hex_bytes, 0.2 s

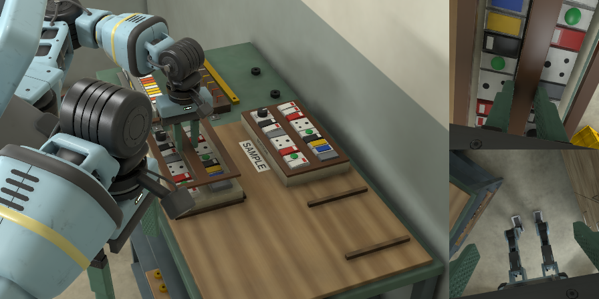R -123 575 539, 0 100 0, -34 0 -94, 110. L -96 844 1136, 0 100 0, -94 0 -34, 25. Base. Camera 934, -1 60 80, 100 2 0

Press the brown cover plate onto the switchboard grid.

800800800800800800000800800800800800800FED800800800
